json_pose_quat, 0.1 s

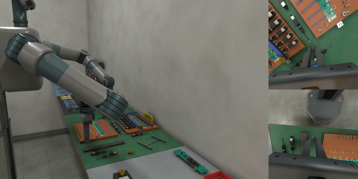R 328 -139 36, 0 0 -100, 4 100 0, 18. L 558 222 26, 0 0 -100, -90 43 0, 18. Base. Camera 153 -1203 565, 38 90 -22, 92 -39 1
{"right": {"position": [0.328, -0.139, 0.036], "rotation": [0.002, -0.021, -1.000, -0.001], "gripper": 0.018}, "left": {"position": [0.558, 0.222, 0.026], "rotation": [0.000, -0.534, 0.846, 0.002], "gripper": 0.018}, "base": [0.000, 0.000, 0.000]}

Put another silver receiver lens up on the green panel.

{"right": {"position": [0.327, -0.141, 0.025], "rotation": [0.001, -0.022, -1.000, 0.000]}}
